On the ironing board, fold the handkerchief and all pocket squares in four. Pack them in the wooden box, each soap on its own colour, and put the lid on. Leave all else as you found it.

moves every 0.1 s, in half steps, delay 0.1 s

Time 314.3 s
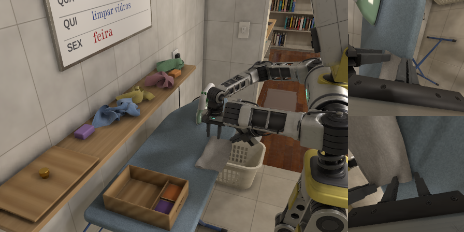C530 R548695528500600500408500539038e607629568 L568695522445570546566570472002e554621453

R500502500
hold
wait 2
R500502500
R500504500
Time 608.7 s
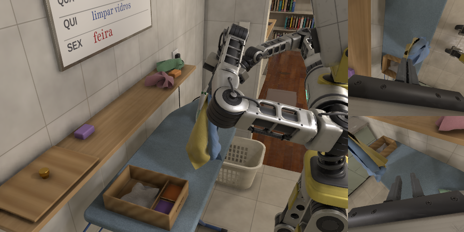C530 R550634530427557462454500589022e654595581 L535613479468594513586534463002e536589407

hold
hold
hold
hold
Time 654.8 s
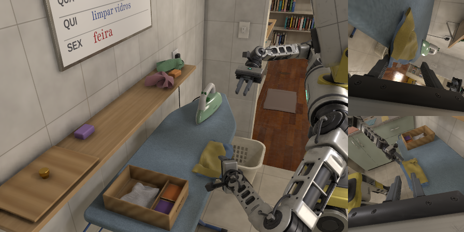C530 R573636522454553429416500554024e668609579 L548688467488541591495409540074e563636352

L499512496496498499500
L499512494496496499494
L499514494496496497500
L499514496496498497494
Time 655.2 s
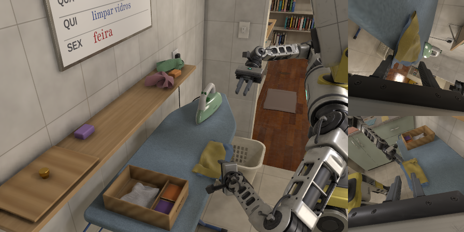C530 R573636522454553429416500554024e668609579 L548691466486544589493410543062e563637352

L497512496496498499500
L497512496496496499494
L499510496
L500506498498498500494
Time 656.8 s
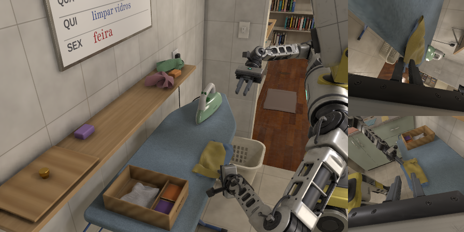C530 R573636522454553429416500554024e668609579 L547694464484547587491412546014e563637352

hold
L500500500500500500497
hold
L500500500500500500497
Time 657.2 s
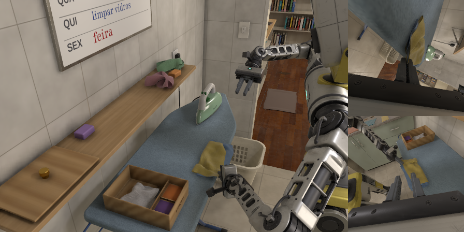C530 R573636522454553429416500554024e668609579 L547694464484547587491412546003e563637352

hold
hold
L500500500500500500504
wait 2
L500496500498500500500
L500492502496500499500
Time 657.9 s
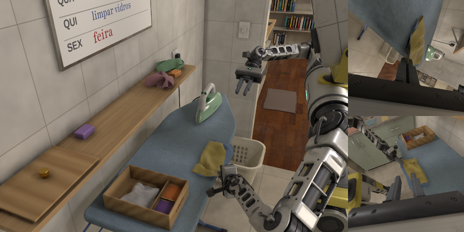C530 R573636522454553429416500554024e668609579 L547694464484547587491412546003e563637352

L499488504492500499500
L501482504492500499500
L501478506490500499500
L499478504490500499500
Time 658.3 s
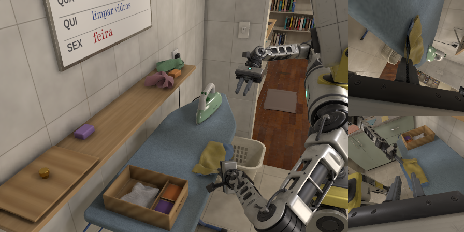C530 R573636522454553429416500554024e668609579 L547691465484551584491414550003e559633353

L499478506490502497500e468458516
L499478506490502497500
L499480504490500499500
L502482502490500499500
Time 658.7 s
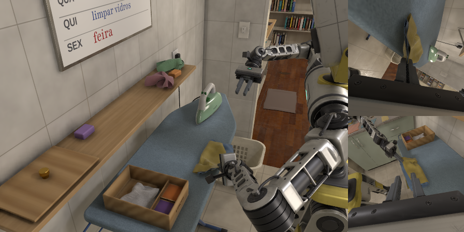C530 R573636522454553429416500554024e668609579 L547686466486558580490418557003e553625356

L502486502492500499500
L500490502494500499500
L500494502
hold
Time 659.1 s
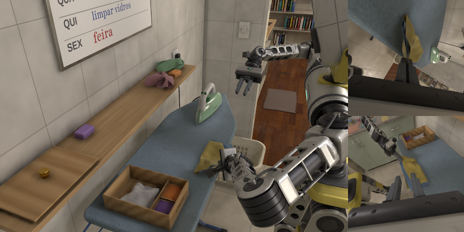C530 R573636522454553429416500554024e668609579 L547683467486562577489422561003e550620358

hold
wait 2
L499492504496502499500
L499484508492502499500
L498474512488504498500
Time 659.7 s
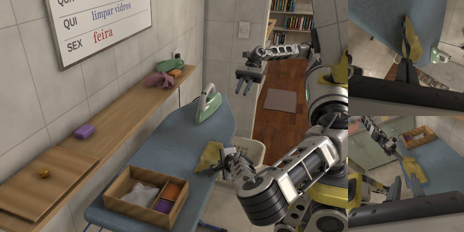C530 R573636522454553429416500554024e668609579 L547683467487563577489422562003e549619359

L500466516484506496500
L500460518480508495500e465414550
L500458518478510497500
L497458520478510499500e480414558
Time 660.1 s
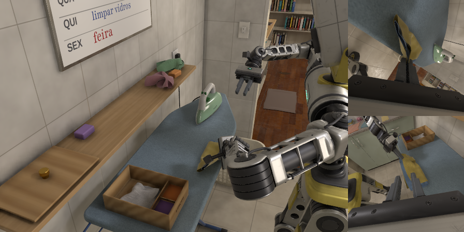C530 R573636522454553429416500554024e668608579 L547676470491571570490430570003e543606367

L499458520478510497500e489430551
L501456522480514497500e494442546
L503454525482516500500e497456542
L503454527482518502500e497464542
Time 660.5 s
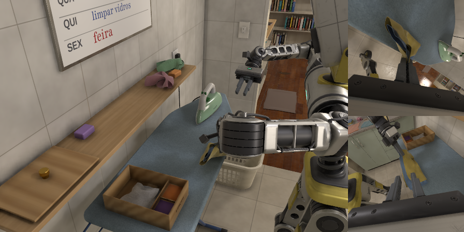C530 R573636522454553429416500554024e668608579 L547666475497582558497442581003e540590378

L503454527482520500500
L503456525482522500500
L505458521484524500500
L506460517486524502500
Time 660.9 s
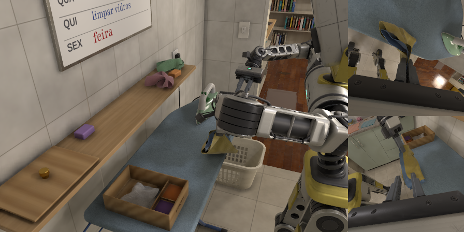C530 R573636522454553429416500554024e668608579 L547656480504589546510454588003e540583387

L506462513486526502500
L507462511488528502500
L507462509490530501500
L507464507492530503500
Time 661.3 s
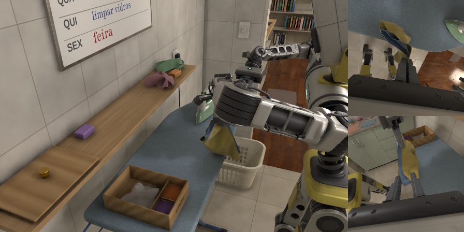C530 R573636522454553429416500554024e668608579 L549647483511593535528464589003e540580394

L507466507492530503500
L505468507492530503500e505484527
L503470504491528505500e505486525
L504476501493528507500e503490521
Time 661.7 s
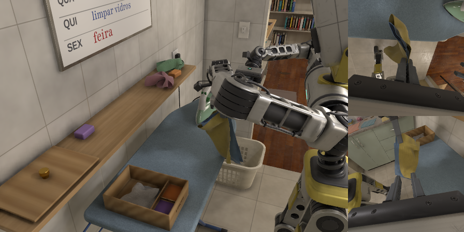C530 R573636522454553429416500554024e668608579 L550640485516595525549470582003e540578399

L504480499495526507500e504490517
L500484498496522512500
L499488496498520518500
L499490494501518522500
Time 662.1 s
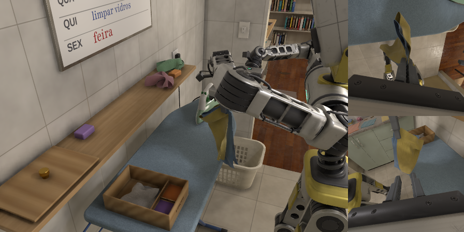C530 R573636522454553429416500554024e668609579 L551635485514597518565477572003e541576403

L499490492503518525500
L501490490503516525500
L502490488503516525500
L500490486503516527500
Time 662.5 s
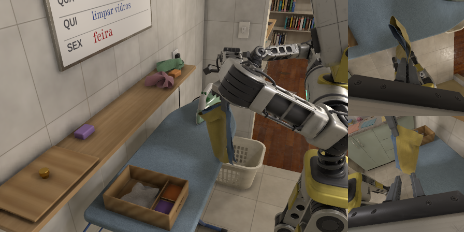C530 R573636522454553429416500554024e668609579 L550633483499598519578489562003e543572402

L500490484503514527500
L500492482504514529500e519474480
L501494480504514529500
L501494478505512527500
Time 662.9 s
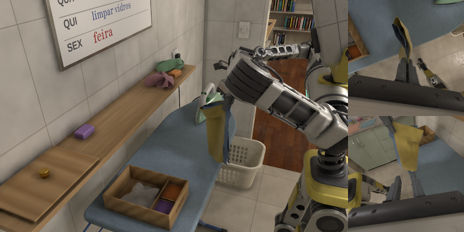C530 R573636522454553429416500554024e668609579 L550631480481595523585504553003e546567398

L501496480505510523500
L500498484504510519500
L502498488502506514500
hold
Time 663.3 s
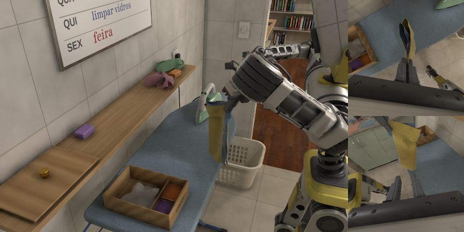C530 R573636522454553429416500554024e668609579 L551630476467590529587518546003e549564393

hold
hold
hold
hold
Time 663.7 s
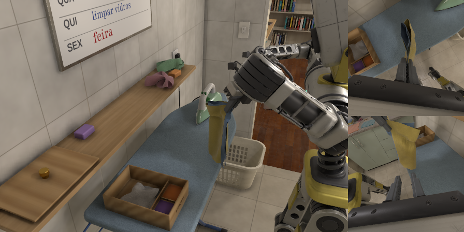C530 R573636522454553429416500554024e668609579 L551630475464589529587520545003e549563392

hold
hold
hold
hold
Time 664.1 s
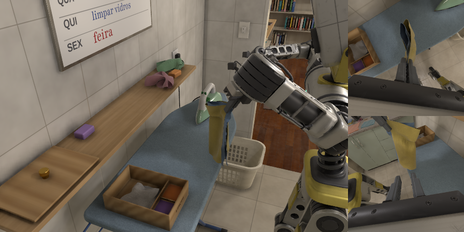C530 R573636522454553429416500554024e668609579 L551630475464589529587520545003e549563392

hold
hold
hold
R500498498500500500512 L500500500500506500500
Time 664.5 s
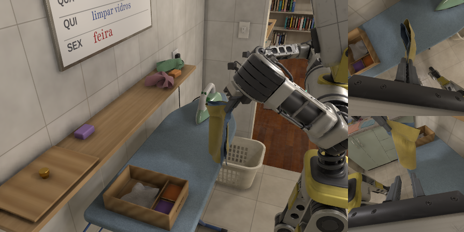C530 R573636522454553429416500554024e668609579 L551630475464589529587520545003e549563392

R498494498500498500500 L500500498500510500500
R497492496502498498500 L500500498500516500500
R497490494502498498500 L500500500500522500500
R497490492502496498500 L500500500500526500500
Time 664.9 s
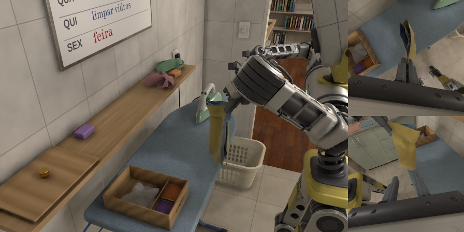C530 R572635522455554429415500553036e667608579 L551630475466589532590520539003e549565390

R495488491504496499500 L502500498500526500500
R495488489504496499500 L502502498500526500500e499512480
R496490487502496498500 L502502498500526500500
R494492487502496498500 L502500500500528500500
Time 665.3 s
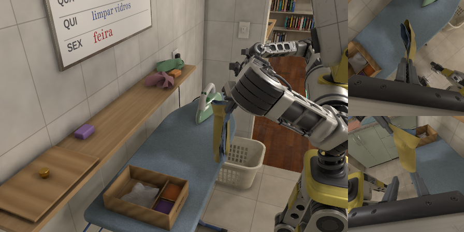C530 R571632520458556429414500551036e663606580 L551630475473589537596520520003e547568385

R494494487504496499500 L502500500500528500500
R494494487504496499500 L502502498500526500500
R494494485502496498500 L504502499500526500500
R492496485502498498500 L502500500500526500500
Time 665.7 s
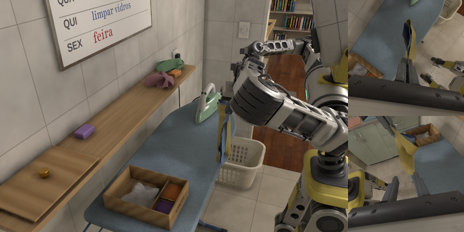C530 R570631517461559429412500548036e659604581 L552631474481589542598520500003e546573381

R492496483504496499500 L502500500500526500500
R492496481504496499500e476480501 L502500498500528500500
R492498481502496498500 L504502499500528500500
R493498479502496498500 L504502499500526500500
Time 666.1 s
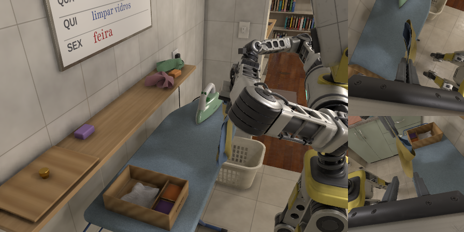C530 R568630513464561430411500546036e654601582 L552631474490589545596520480003e545577378

R491498479504496499500 L502502498500526500500
R491498479 L502500498500526500500e499510492
R491498479502498498500 L502500498500524500500
R494500483502496498500 L502500500500518500500
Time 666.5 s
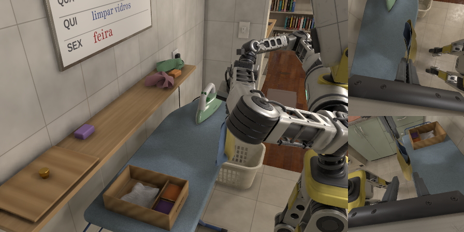C530 R566629509466563430410500543036e648598582 L553631474500589546590520462003e544580377

R495500489 L502500500500512500500
hold
hold
R500500500
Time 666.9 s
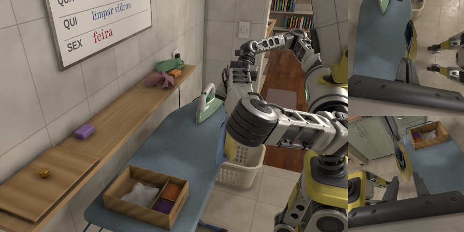C530 R565629506468564430409500542036e645596582 L553631474504589546586520453003e544582377

hold
hold
hold
hold
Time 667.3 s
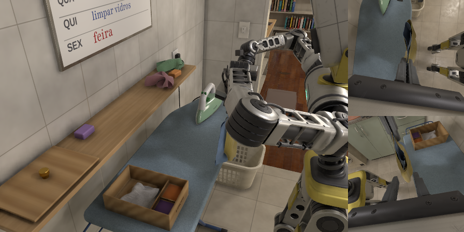C530 R565629506468564430409500542036e645596582 L553631474504589546586520453003e544582377

hold
R499504496
R495510491500498500500
R494516485
R490518481502496500500
R489522476500494500500
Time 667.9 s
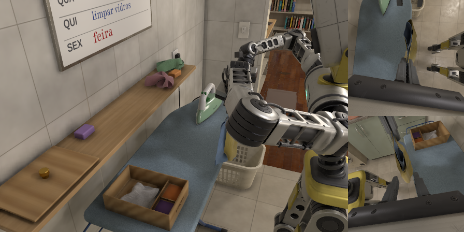C530 R565631505468564430409500541036e643596582 L553631474504589546586520453003e544582377

R489524474500494500500
R489522476500496500500
R491520479500496500500e471490494
R494516483
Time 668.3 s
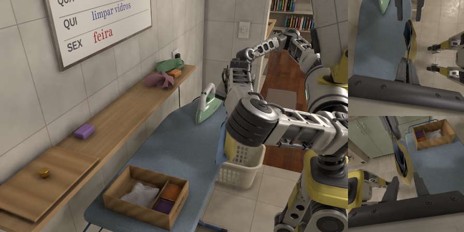C530 R562636500471564429407500537036e635595581 L553631474504589546586520453003e544582377

R495510489
R499506494
hold
R500500500
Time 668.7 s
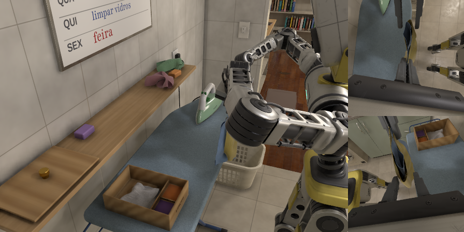C530 R561639496472564428407500536036e632594580 L553631474504589546586520453003e544581377

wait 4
R500498502
hold
hold
hold
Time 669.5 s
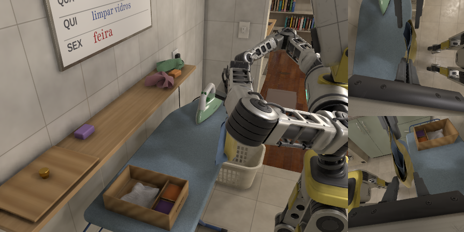C530 R561639497472564428407500536036e632594580 L553631474504589546586520453003e544581377

R498500500500498500494
hold
R500500498500500500494
hold
R500500500502500500494
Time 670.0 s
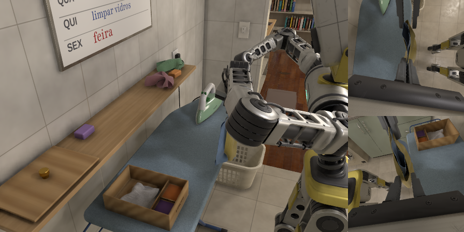C530 R561639496473564428407500536025e632594580 L553631474504589546586520453003e544581377

hold
R500500500500500500494
hold
R500500500500500500496
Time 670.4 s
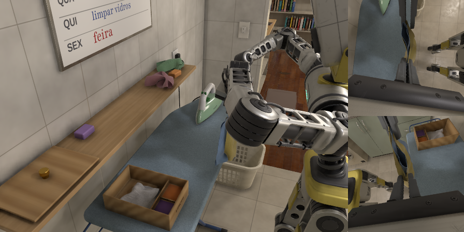C530 R561639496473565429407500536013e632594580 L553631474504589546586520453003e544581377

R500500500
R500500500500500500497
hold
hold
